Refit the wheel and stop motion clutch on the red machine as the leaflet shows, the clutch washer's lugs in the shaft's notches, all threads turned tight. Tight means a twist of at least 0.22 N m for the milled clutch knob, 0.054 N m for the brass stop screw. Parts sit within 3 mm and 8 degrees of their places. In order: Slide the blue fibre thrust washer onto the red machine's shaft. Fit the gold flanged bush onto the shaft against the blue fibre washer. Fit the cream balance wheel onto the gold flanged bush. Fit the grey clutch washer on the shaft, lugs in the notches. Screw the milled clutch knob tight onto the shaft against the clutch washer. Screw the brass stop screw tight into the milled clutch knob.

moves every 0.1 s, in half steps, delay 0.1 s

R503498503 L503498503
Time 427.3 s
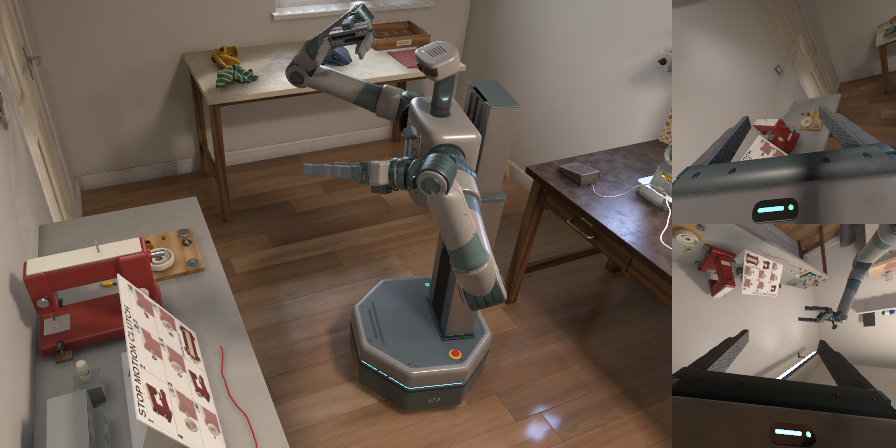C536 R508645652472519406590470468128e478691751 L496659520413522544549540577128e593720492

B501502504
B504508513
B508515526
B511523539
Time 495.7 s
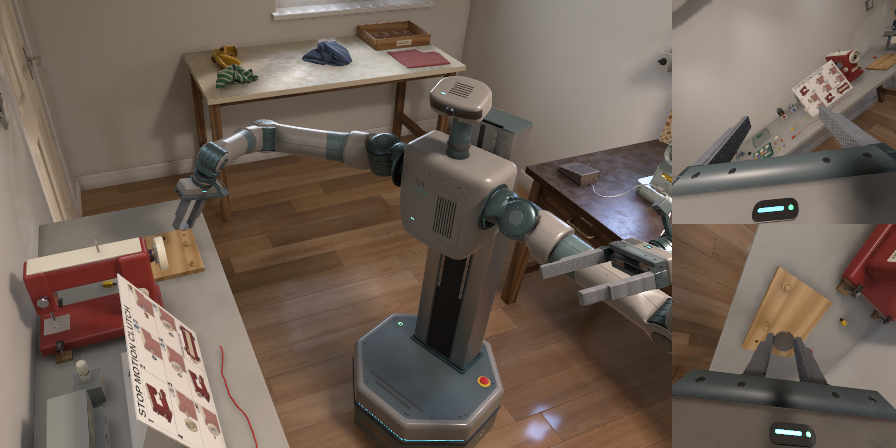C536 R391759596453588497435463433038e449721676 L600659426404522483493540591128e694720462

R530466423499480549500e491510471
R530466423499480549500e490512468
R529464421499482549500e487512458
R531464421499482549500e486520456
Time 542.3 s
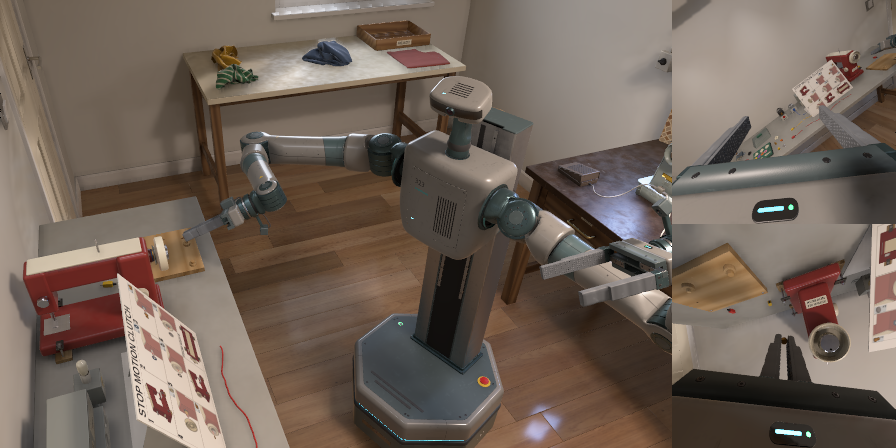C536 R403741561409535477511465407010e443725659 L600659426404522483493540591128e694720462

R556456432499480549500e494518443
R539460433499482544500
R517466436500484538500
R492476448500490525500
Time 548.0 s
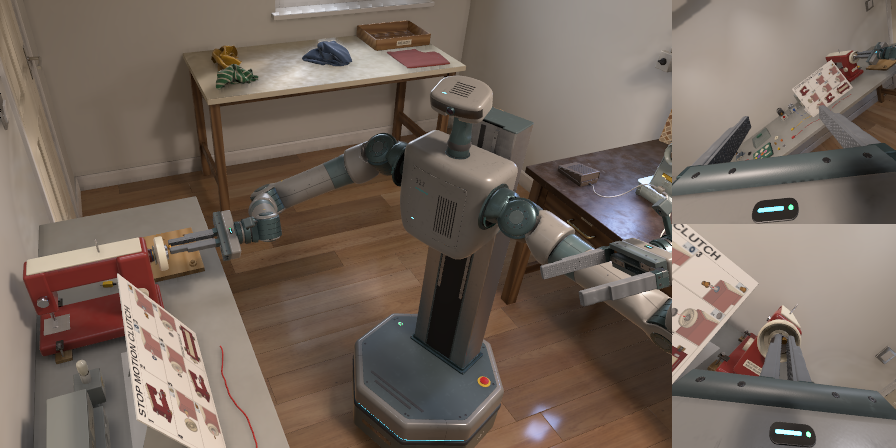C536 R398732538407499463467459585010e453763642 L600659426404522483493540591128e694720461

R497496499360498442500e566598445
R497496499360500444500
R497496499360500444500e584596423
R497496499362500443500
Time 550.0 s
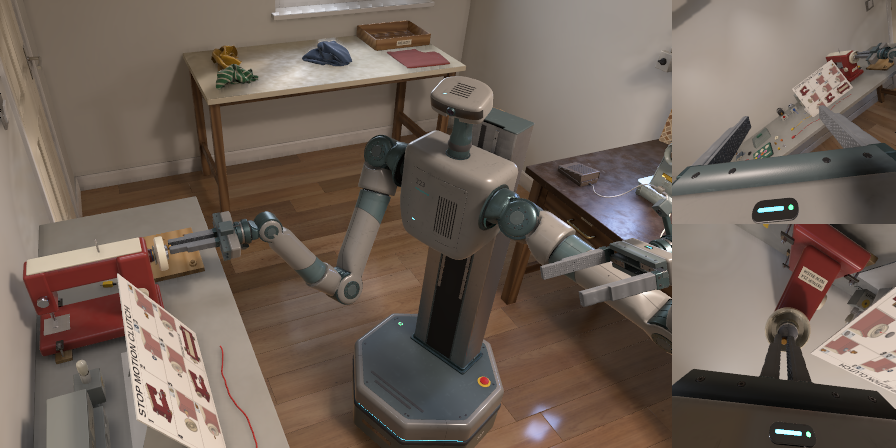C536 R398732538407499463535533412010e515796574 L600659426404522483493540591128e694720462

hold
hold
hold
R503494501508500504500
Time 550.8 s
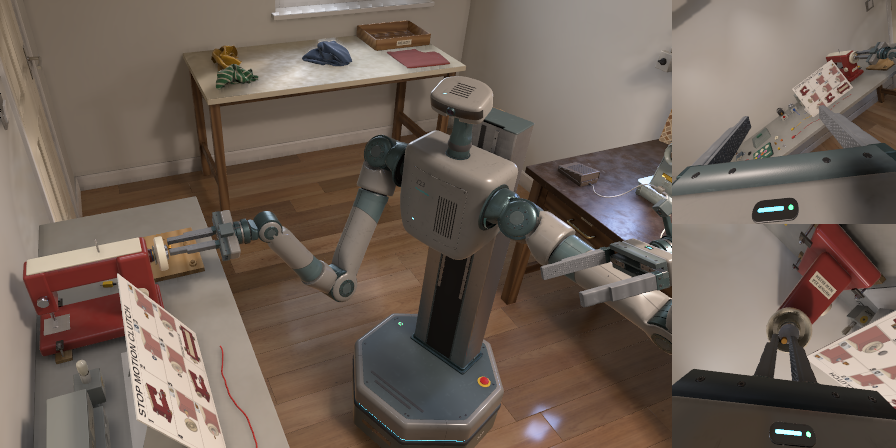C536 R397732538407499463530558424020e511798579 L600659426404522483493540591128e694720461

R501500502635500555500e382506643
R503502501636500557500
R501500502636500557500e377472640
R501500502638500557500
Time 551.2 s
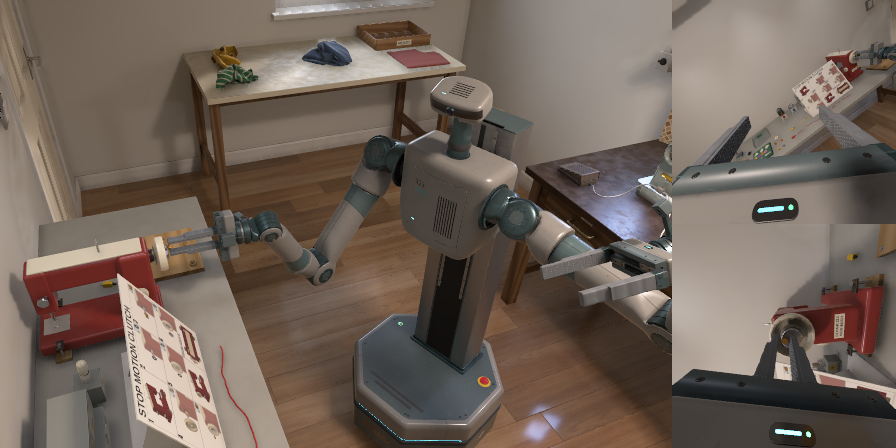C536 R398732538407499464505599485020e494800601 L600659426404522483493540591128e694720461

R499500504638500557500e379436627
R499500504637500555500
R499500504637500555500e391412606
R499500504637500555500
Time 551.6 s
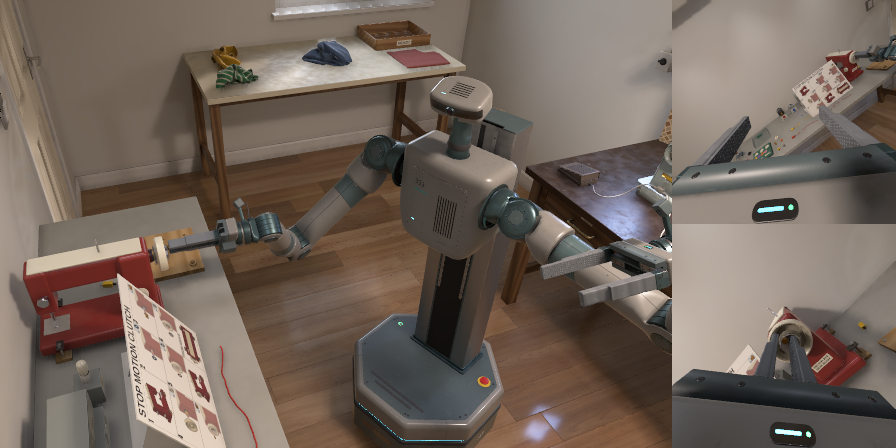C536 R398732538407499464477579557020e476792621 L600659426404522483493540591128e694720461

R499500504637500555500e405398585
R499500504638500557500
R499500504638500557500
R499500504638500557500e434396550
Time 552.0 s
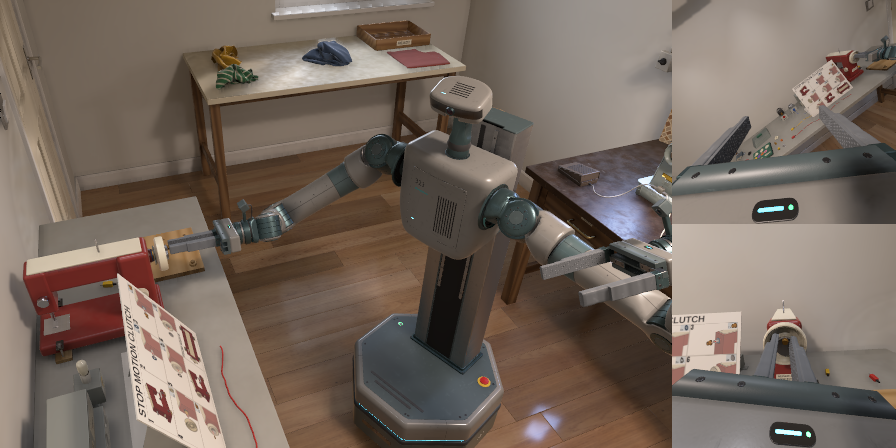C536 R398732538407499463463509593020e461777635 L600659426404522483493540591128e694721461

R499500504637500555500
R497500505637500555500
R497500505637500555500
R499500504638500557500e462410520
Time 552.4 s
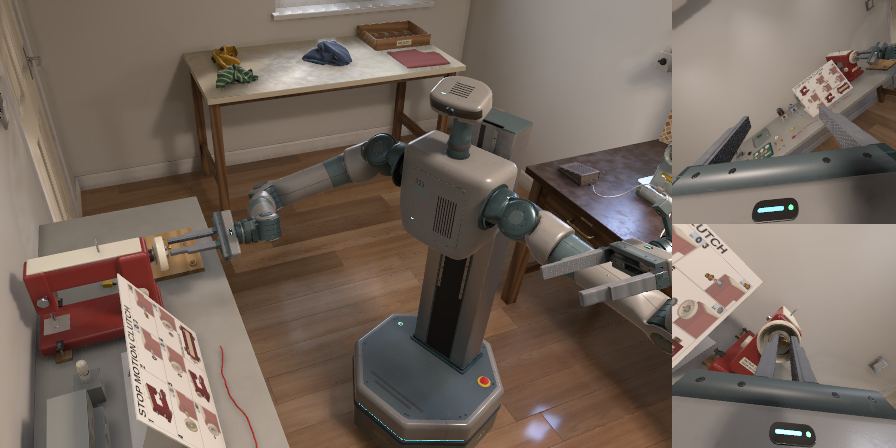C536 R398732538407499463473434570020e452761642 L600659426404522483493540591128e694720461

R499498504638500557500
R499498503638500557500
R499498503638500557500
R499498503638500557500e478426505
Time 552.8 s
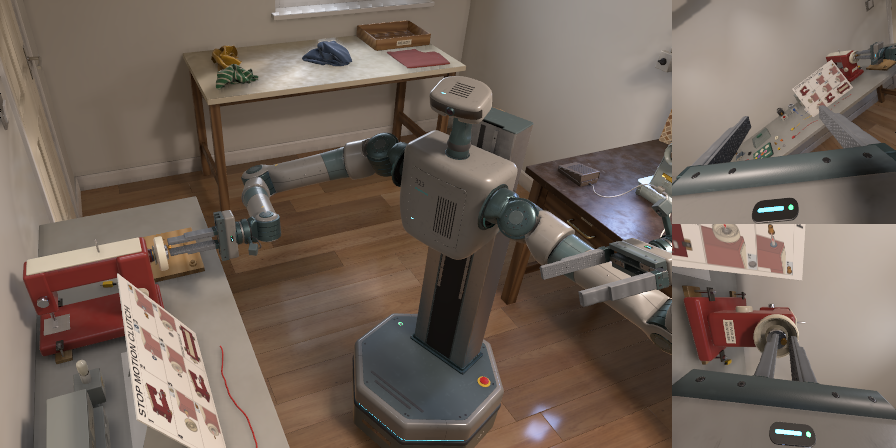C536 R398732538407499463500400503020e446747645 L600659426404522483493540591128e694720461

R501500504638500557500
R501498504636500557500
R499498504636500557500e486434496
R499498503638502557500
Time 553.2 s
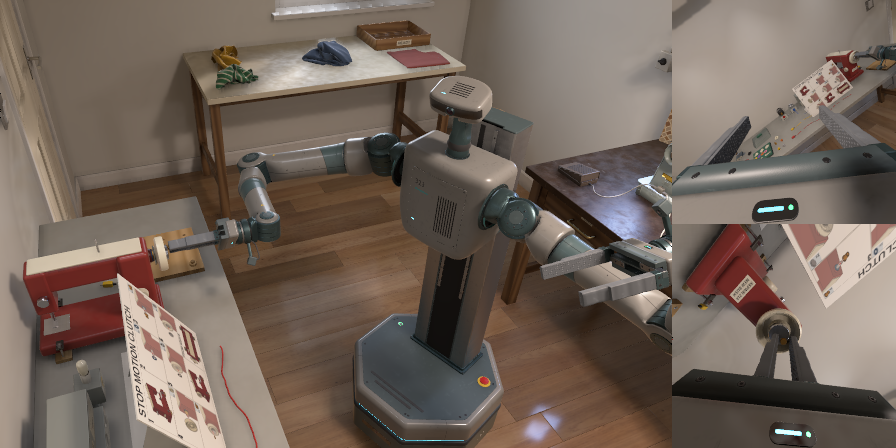C536 R398732538407499463527430434020e443736646 L600659426404522483493540591128e694721461

R499498503638502557500
R501498502638500557500e490432488
R501500504638500557500
R499498504638500557500
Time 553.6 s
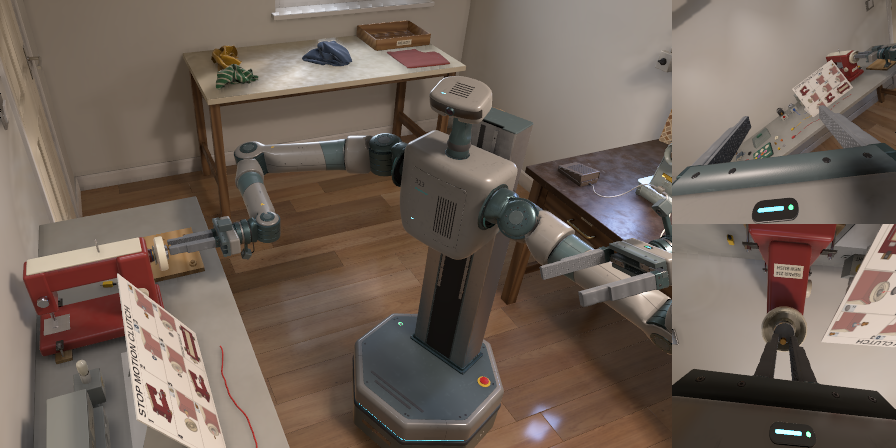C536 R398732538407499463537504407020e441726645 L600659426404522483493540591128e694720461

R499498504638500557500
R499498504638500557500e495434485
R501498502638500557500
R501498502631500555500
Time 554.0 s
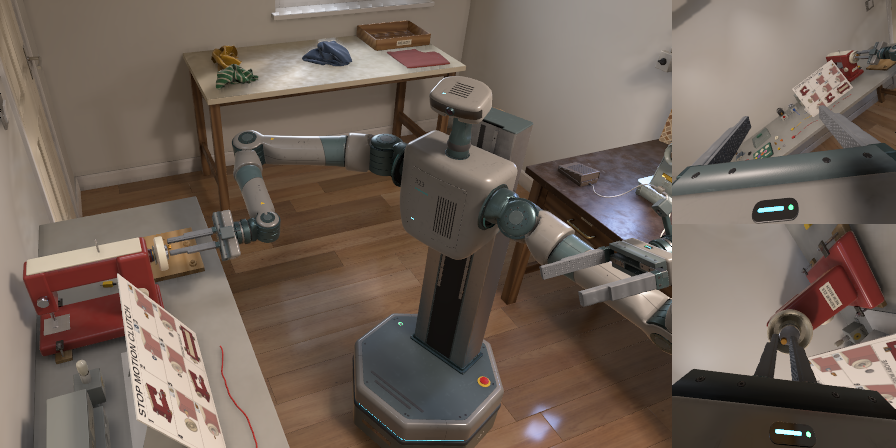C536 R397732538407499463524575439020e440716644 L600659426404522483493540591128e694720461

R501498502596502539500
R499498504555502522500
R499498504
hold
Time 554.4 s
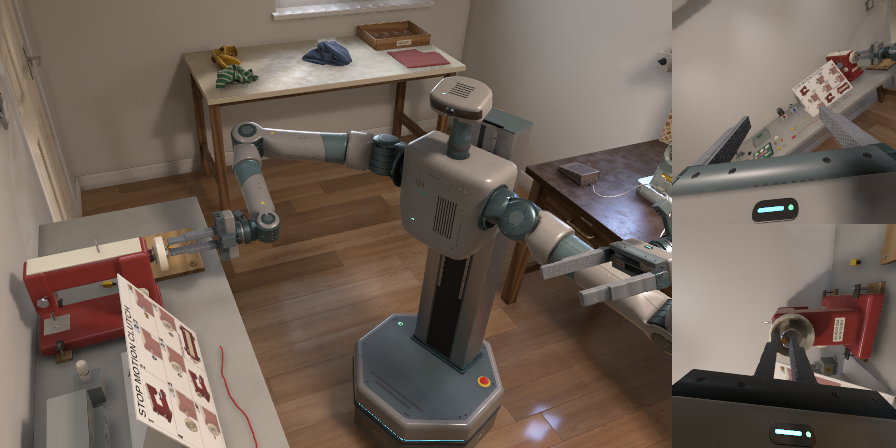C536 R398732538407499463506599484020e440708642 L600659426404522483493540591128e694720461

hold
hold
R501498502500500500479
hold
hold
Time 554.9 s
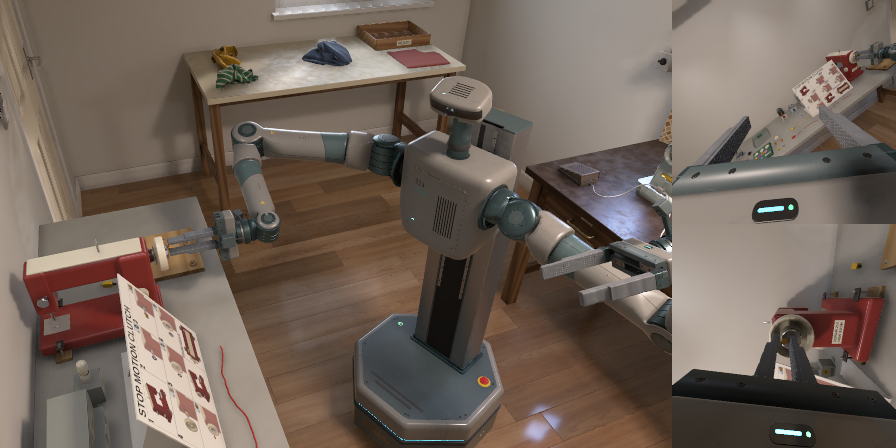C536 R397732538407500463505599486016e440707642 L600659426404522483493540591128e694720461

hold
R501498502492500496500
R501498502457500482500
R501498502416500466500e497536511
R501498502384498453500
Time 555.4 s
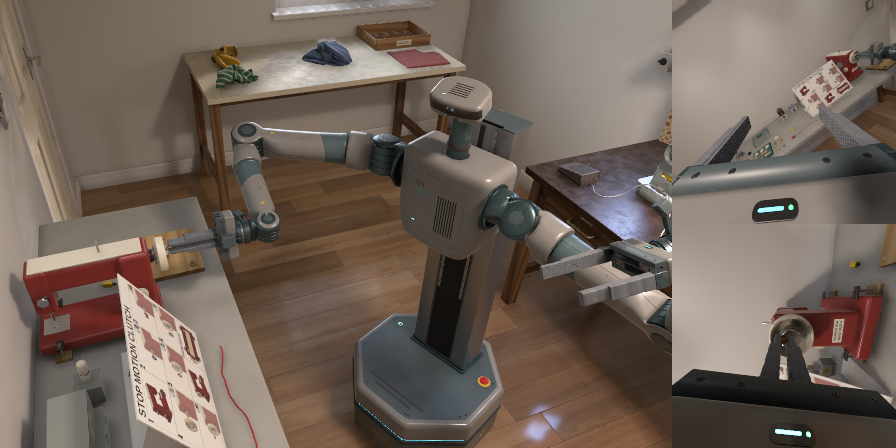C536 R397732538407500463508598480010e440708642 L600659426404522483493540591128e694720461

R501498502370498447500
R501498502365500445500
R501498502362500443500
R501498502362500443500e506564506
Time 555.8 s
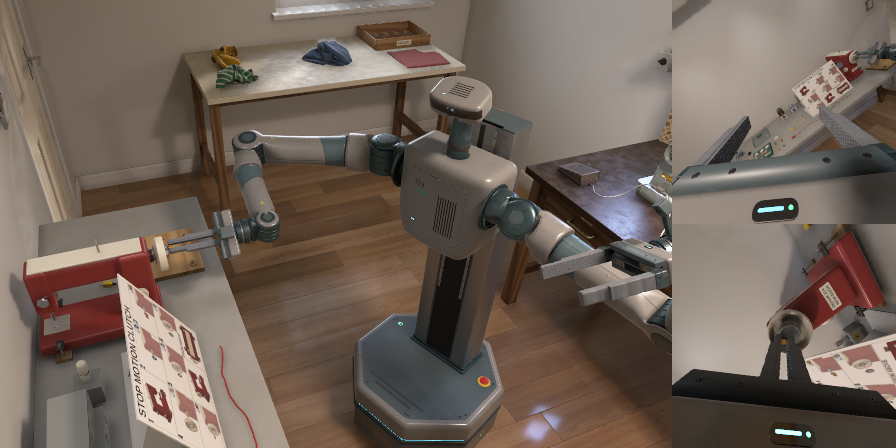C536 R397732538407500463529560426010e440717644 L600659426404522483493540591128e694720461

R501498502362500443500
R501498502362500443500
R501498502362500443500e510562505
R501498502362500443500
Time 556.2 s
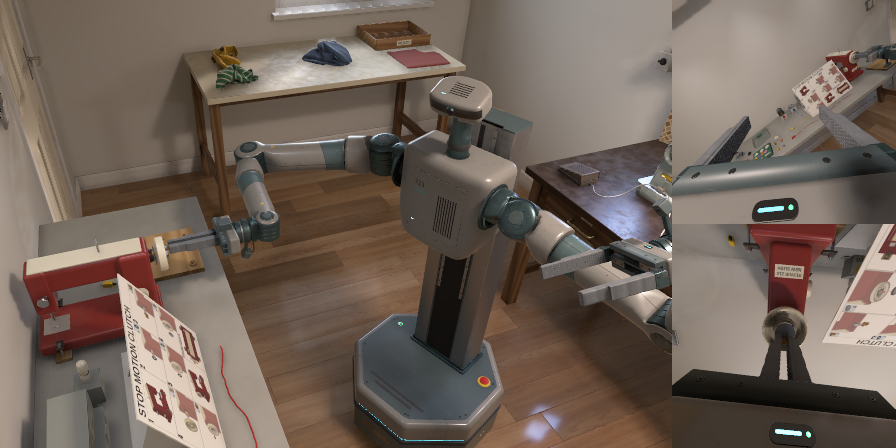C536 R397732538407500463536483408010e441727646 L600659426404522483493540591128e694720461

R501498502362500443500
R501498502362500443500e516566497
R501498502360500444500
R500498500360500444500
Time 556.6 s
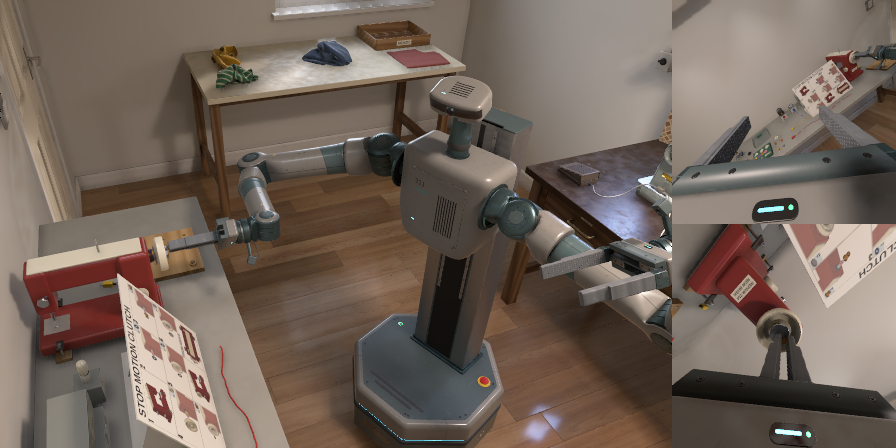C536 R397732538407500463521417449010e443738646 L600659426404522483493540591128e694721461

R500498500362500443500e522572489
R500498500362500443500
R500498500362500443500
R500498500362500443500e534584481
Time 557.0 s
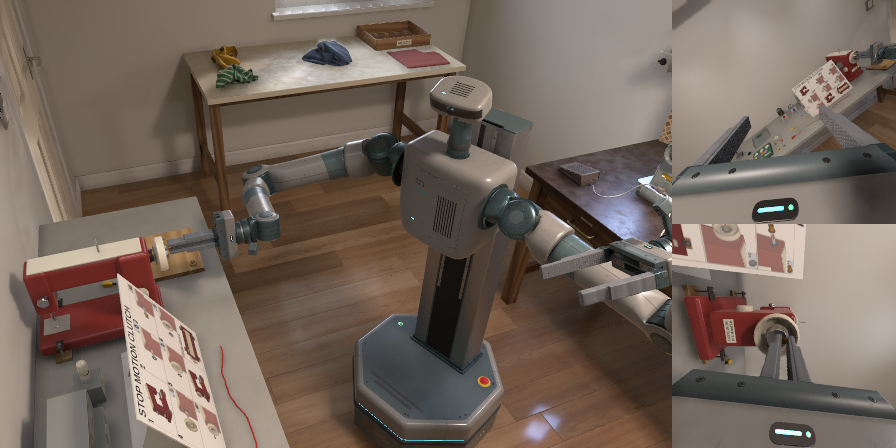C536 R397732538407500463492403521010e447749645 L600659426404522483493540591128e694721461

R500496500362498443500
R500496500360498444500e544590473
R500496500360500444500
R500496500360500444500
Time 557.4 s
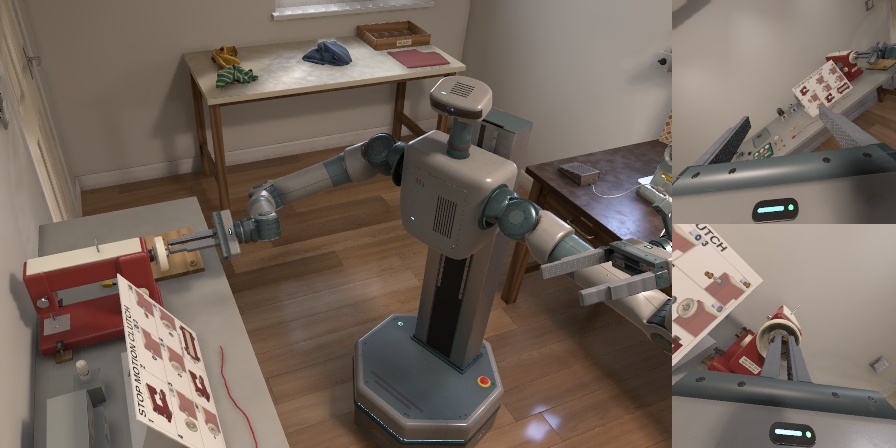C536 R397732538407500463468450581010e452763642 L600659426404522483493540591128e694720461

R500496500362498443500e566600445
R501496502362498443500
R501496502362498443500e584596427
R501496502360500444500e594594413
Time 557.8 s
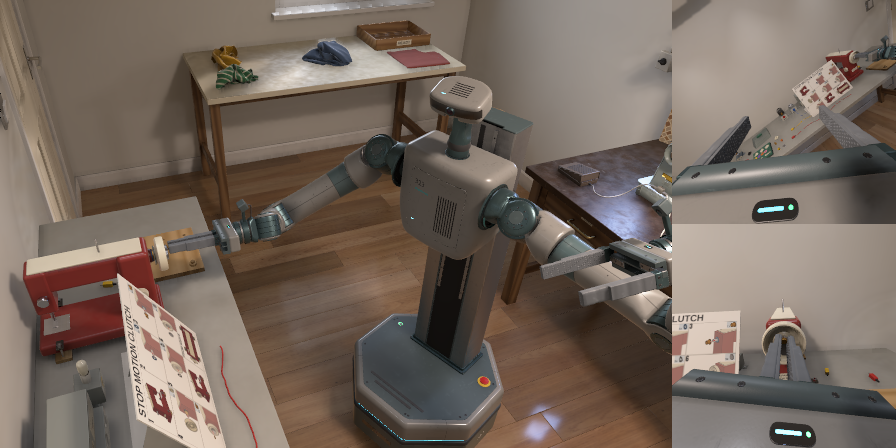C536 R397732538407500463465529589010e462779634 L600659426404522483493540591128e694720461

R501496502360500444500
R501496502360500444500e608578392
R501496502362500443500
R501496502362500443500e617552372
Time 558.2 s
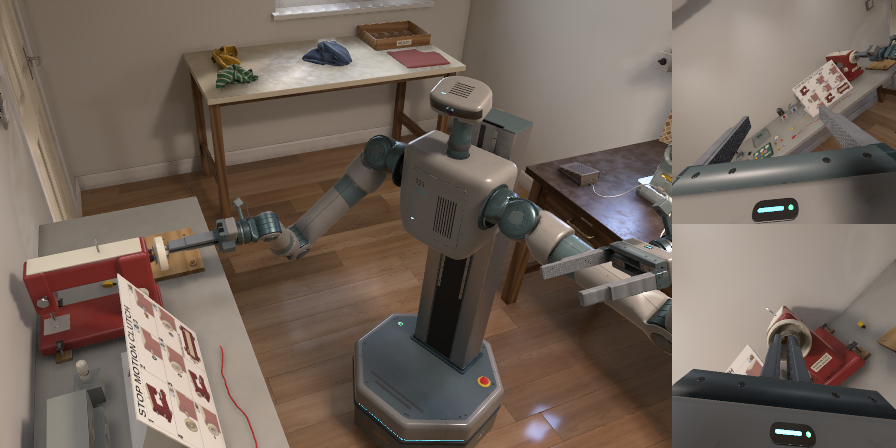C536 R397732538407500463484590541010e477793620 L600659426404522483493540591128e694720461

R501496502362500443500
R501496502360500444500e620520363
R501496502360500444500
R501498502362500443500e614486358
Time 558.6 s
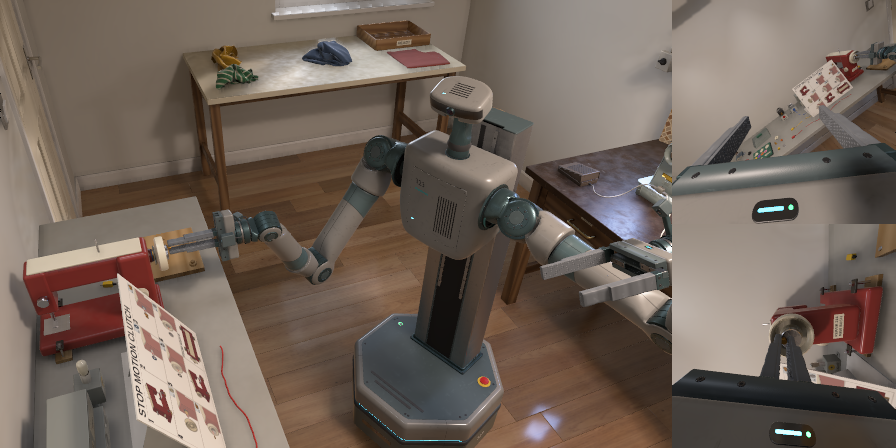C536 R397732538407500463513593467010e496800599 L600659426404522483493540591128e694720461

R501498502369500445500
R501498502404500461500
R501498502445500478500
hold
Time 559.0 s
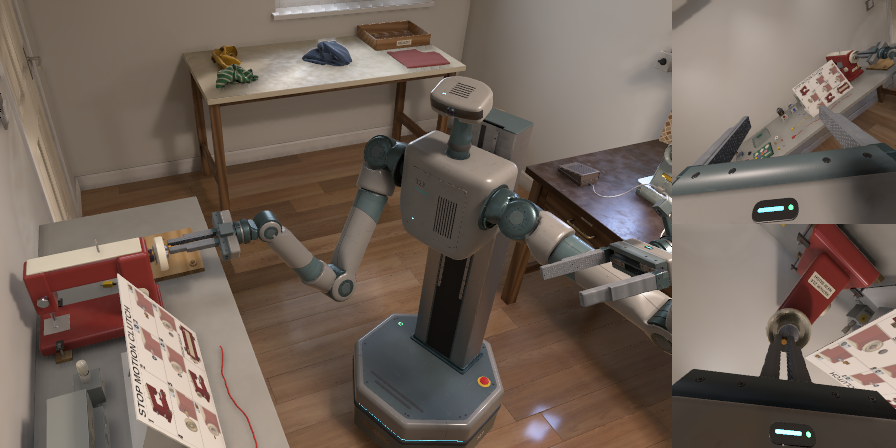C536 R397732538407500463533543416010e512797578 L600659426404522483493540591128e694720461

hold
hold
hold
R501498502500500500510
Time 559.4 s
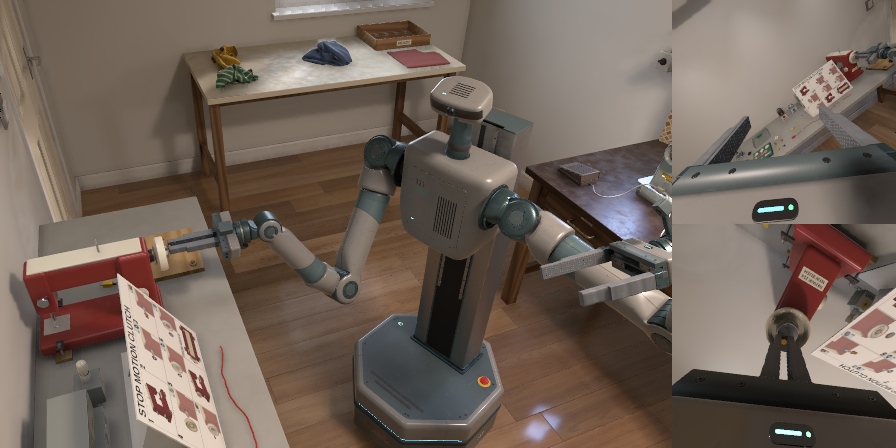C536 R397732538407500463535533412010e514796575 L600659426404522483493540591128e694720461

hold
R501498502508500504500
R499498503542500518500e467516546
R499498504582500535500
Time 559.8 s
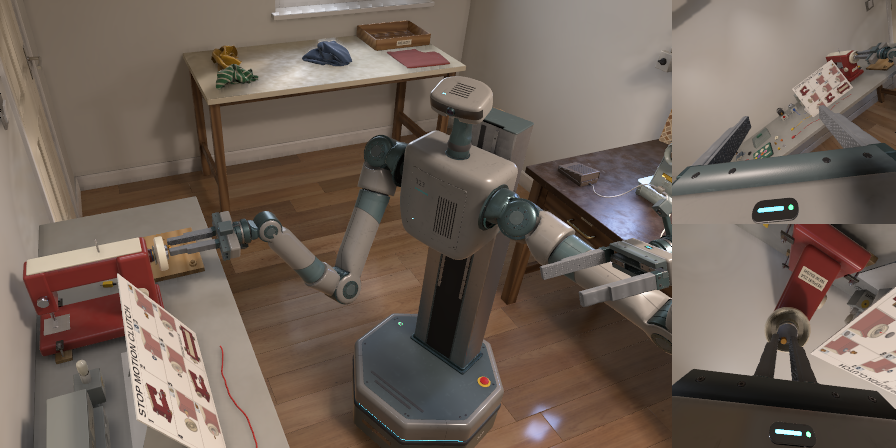C536 R397732538407500463535534412020e514796575 L600659426404522483493540591128e694720461

R499500504614500548500e405528623
R499500504628500553500
R501500502635500555500e382504643
R501502502638500557500
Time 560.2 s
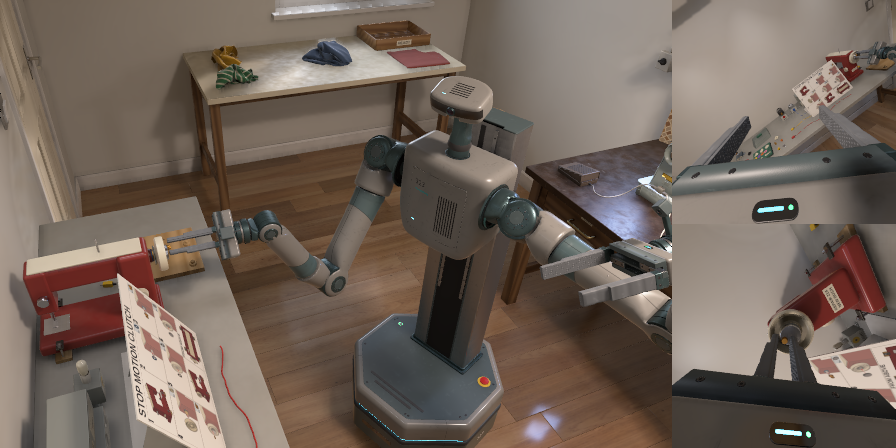C536 R397732538407499463522579442020e502800590 L600659426404522483493540591128e694720461

R501502502638500557500e377468640
R499500504638500557500
R499500504636500557500e382436624
R499500504637500555500
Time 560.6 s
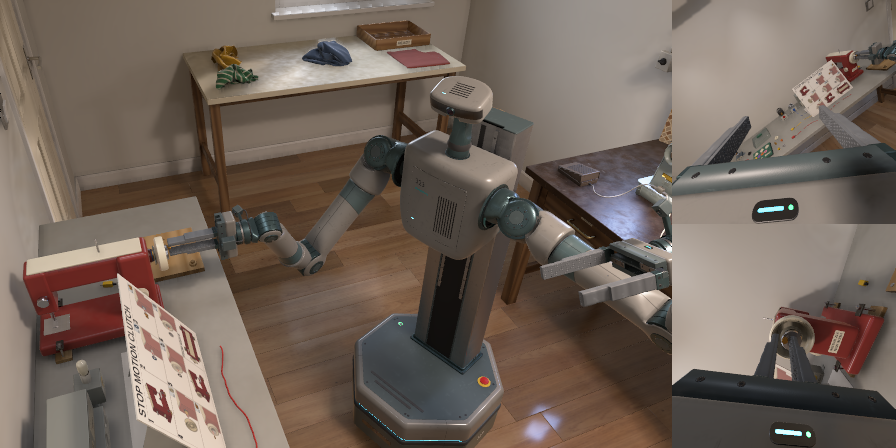C536 R397732538407499464494599514020e484797612 L600659426404522483493540591128e694720461

R499500504637500555500e392412604
R499500504637500555500
R499500504637500555500e409398584
R499500504637500555500
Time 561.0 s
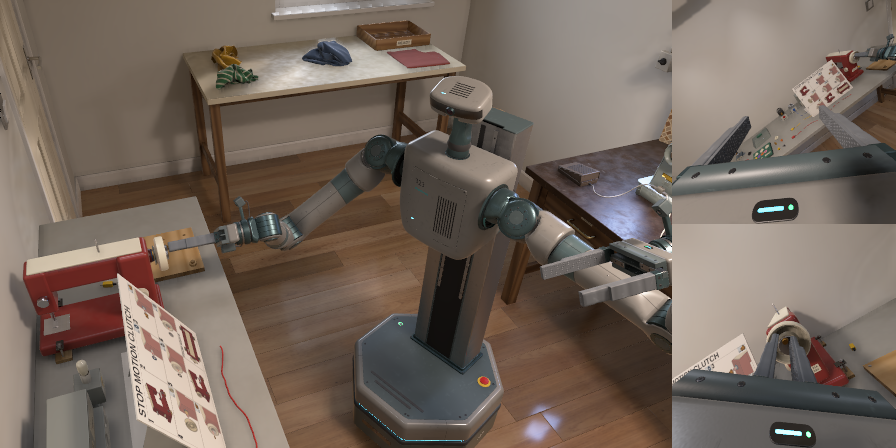C536 R398732538407499464470557577020e467784629 L600659426404522483493540591128e694720461

R499500504638500557500
R499500504638500557500e436396550
R499500504638500557500
R497498505637500555500
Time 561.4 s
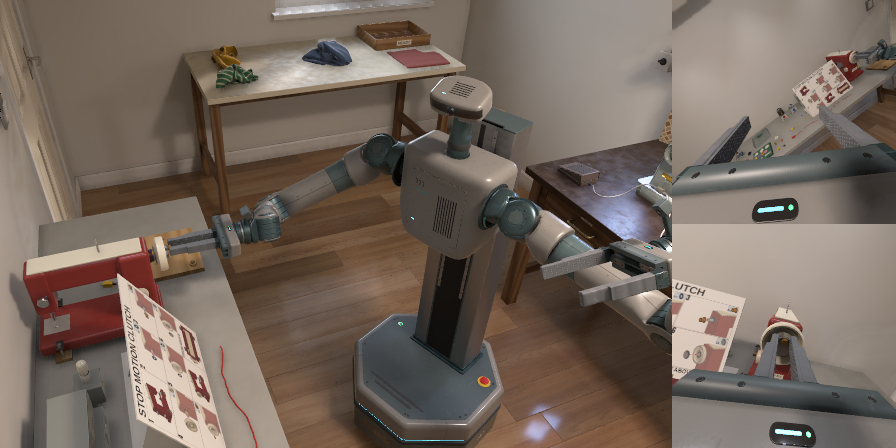C536 R398732538407499463464479591020e456768639 L600659426404522483493540591128e694721461

R499500504637500555500e455406525
R499500503637500555500
R499500504638500557500
R499498504638500557500
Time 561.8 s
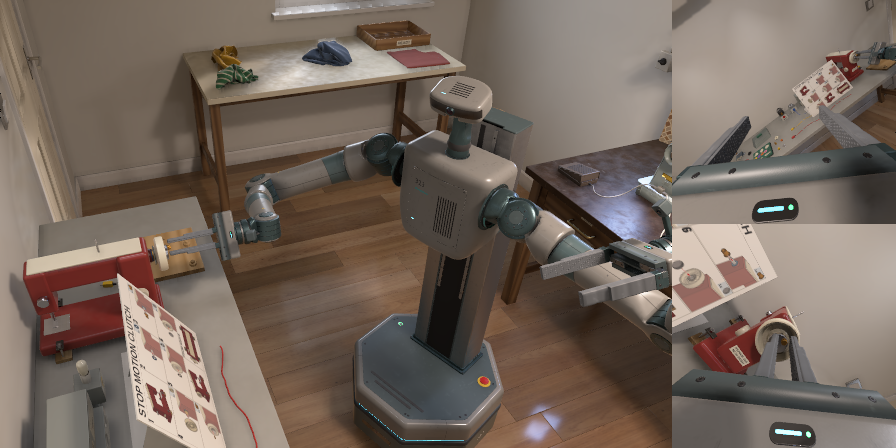C536 R398732538407499463482414548020e448753644 L600659426404522483493540591128e694721461

R499498504638500557500e477422505
R499498504638500557500
R499498503638500557500
R499498503638500557500
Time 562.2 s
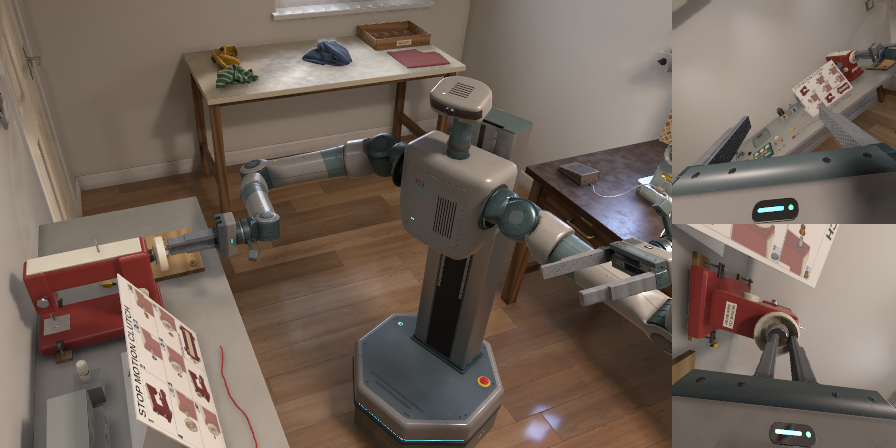C536 R397732538407499463511404475020e444741646 L600659426404522483493540591128e694720461

R501498502638500557500e486432494
R501500502638500557500
R501498504636500557500
R499498504638500557500
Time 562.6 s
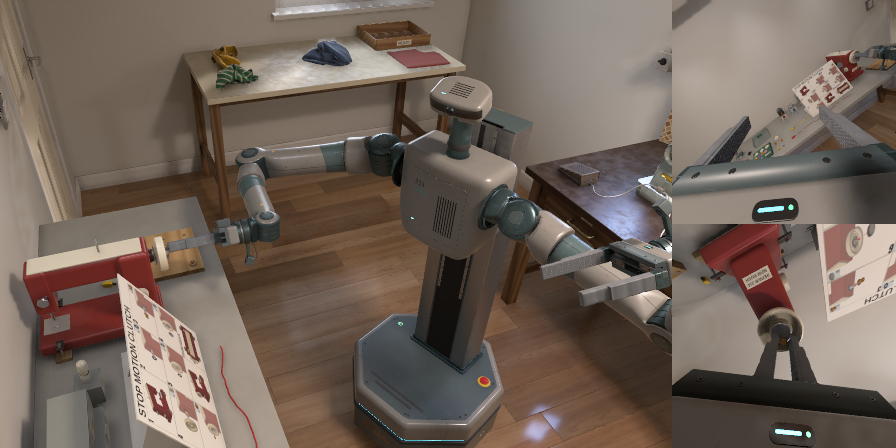C536 R397732538407499463533454417020e442730646 L600659426404522483493540591128e694721461

R499498504638500557500e493436490
R499498504638502557500
R501498502638502557500
R501500502638500557500e495434483
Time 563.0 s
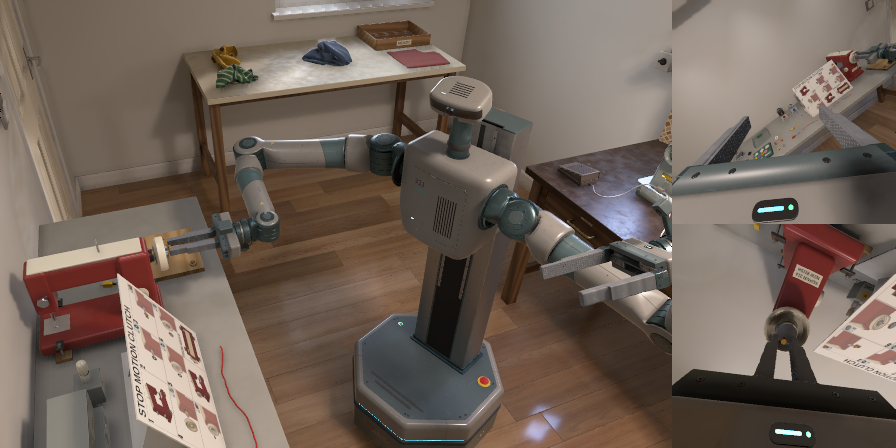C536 R397732538407499463535534412020e440721645 L600659426404522483493540591128e694721461

R501498502638500557500
R499498504631500555500
R499498504596500539500
R499498504555500522500
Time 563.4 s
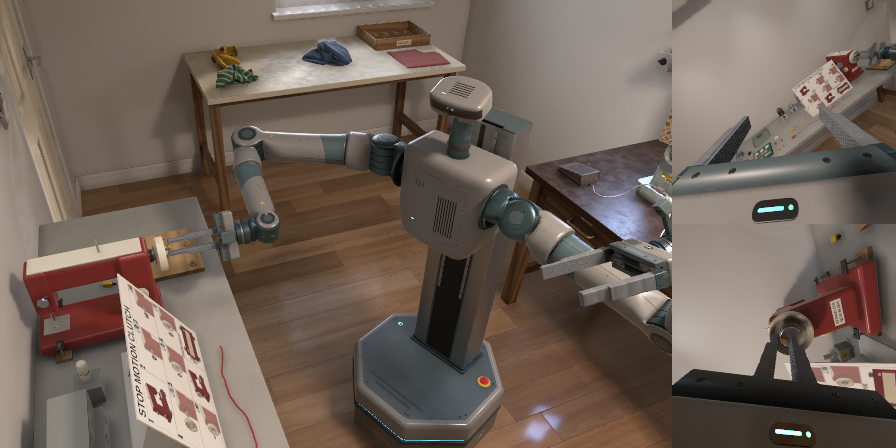C536 R397732538407499463514591462020e440710642 L600659426404522483493540591128e694721461

hold
hold
hold
hold
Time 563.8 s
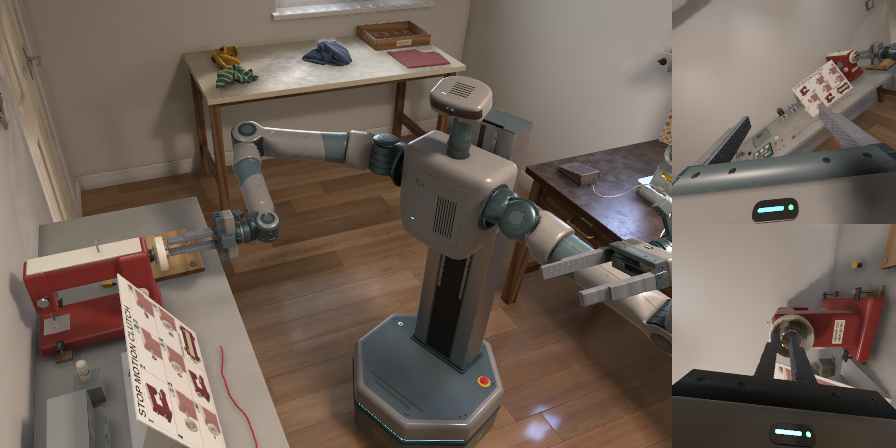C536 R397732538407499463505599486020e440707642 L600659426404522483493540591128e694721461

R501498502500500500479
hold
hold
hold
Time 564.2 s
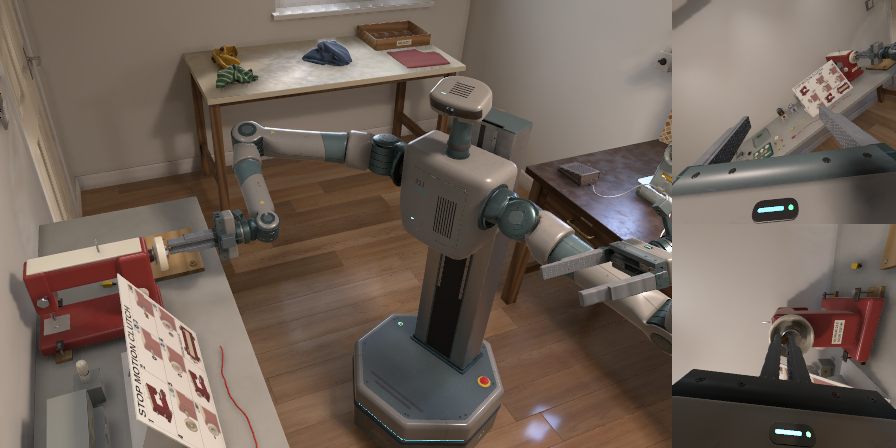C536 R397732538407500463505599486010e440707642 L600659426404522483493540591128e694721461

R501498502492500496500
R501498502457500482500e500518500
R501498502416500466500
R501498502384500453500
R501498502370500447500
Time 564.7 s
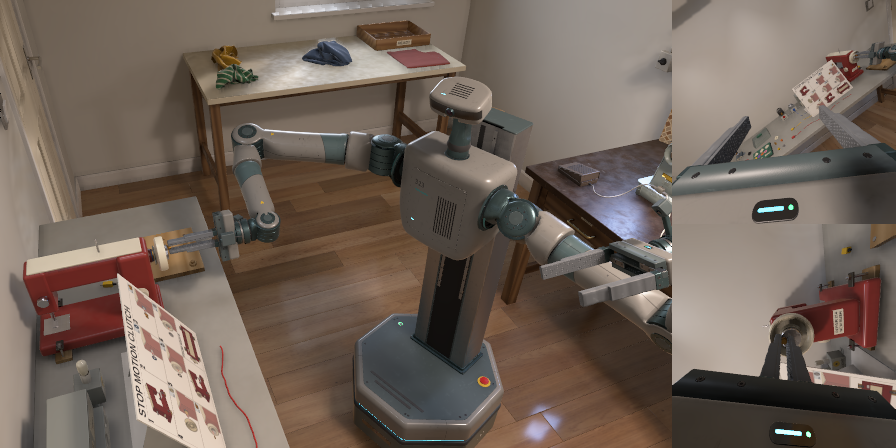C536 R397732538407500463515591461010e440709642 L600659426404522483493540591128e694720462

R501498502365500445500e503564510
R501498502362500443500
R501498502362500443500
R501498502362500443500
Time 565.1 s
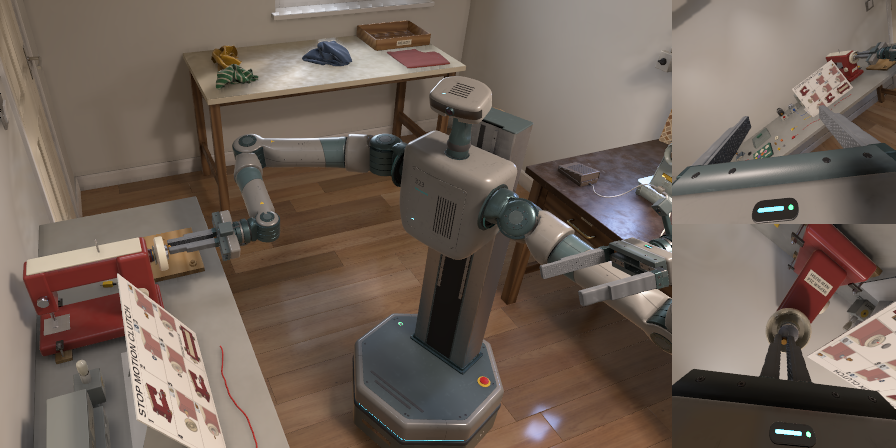C536 R397732538407500463535533412010e440719645 L600659426404522483493540591128e694720461

R501498502362500443500e508560506
R501498502362500443500
R501498502362500443500
R501498502362500443500
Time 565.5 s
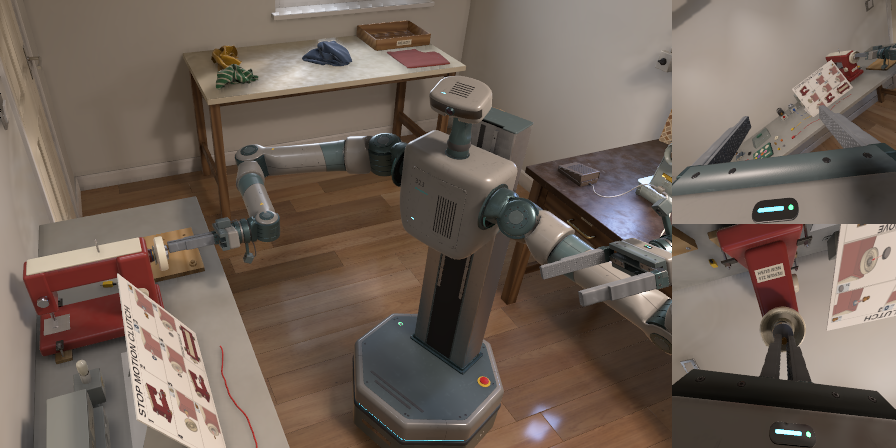C536 R397732538407500463533454417010e442729646 L600659426404522483493540591128e694721461

R501498502362500443500e515566500
R501498502360500444500
R501498502362500443500
R501498502362500443500e522572491
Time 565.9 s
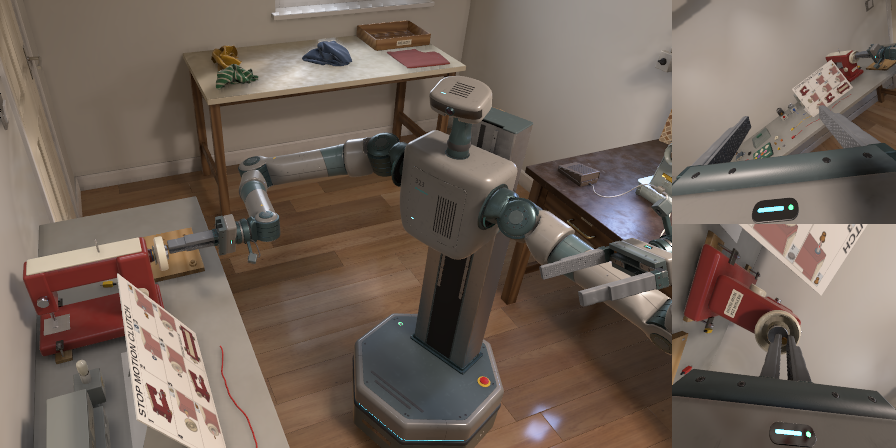C536 R397732538407500463511404475010e444740646 L600659426404522483493540591128e694721461

R501498502362500443500
R500498500362500441500
R500498500360500442500e532582481
R500498500360500444500
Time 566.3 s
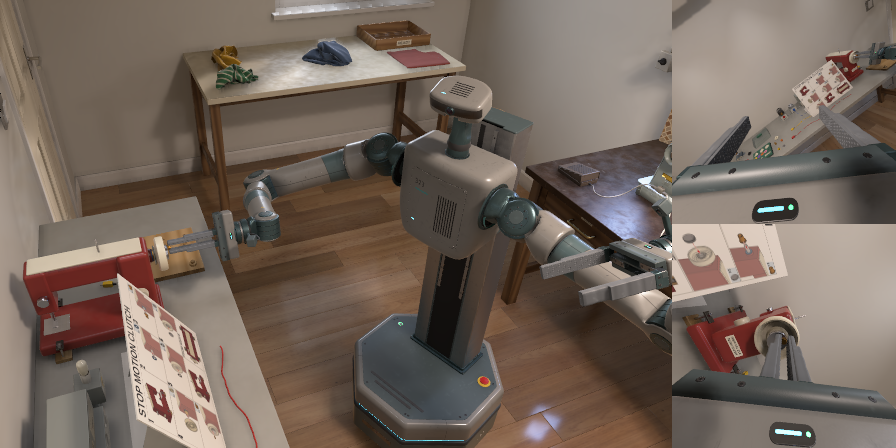C536 R397732538407500463481414548010e448752645 L600659426404522483493540591128e694721461

R501498502362500443500
R501496502362498443500e550594465
R501496502362498443500
R501496502362500443500e565600448
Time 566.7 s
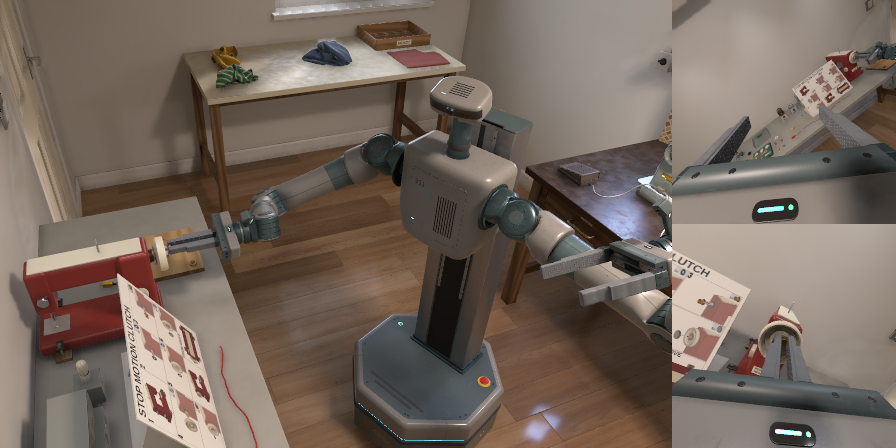C536 R397732538407500463464479591010e454766641 L600659426404522483493540591128e694720461

R501496502362500443500
R501496502360500444500e584598427
R501496502360500444500
R501496502360500444500e600588405
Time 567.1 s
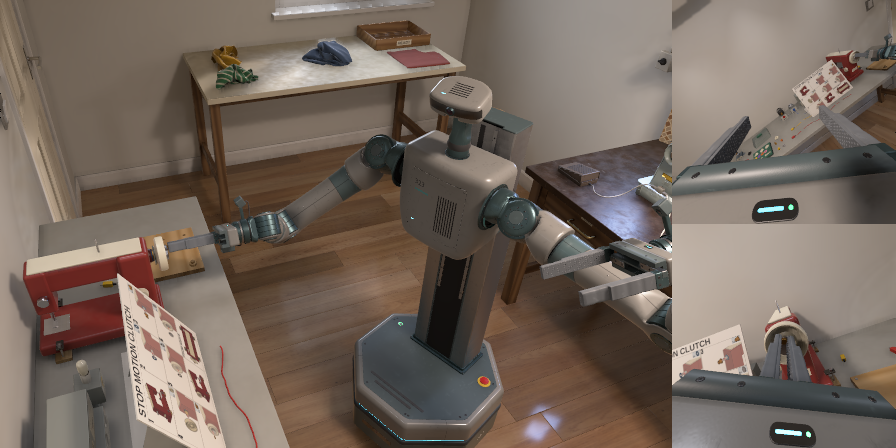C536 R397732538407500463470557576010e465782631 L600659426404522483493540591128e694720461

R501496502362500443500
R501496502362500443500e612568384
R500498500360500444500
R502496499360500444500e619540367
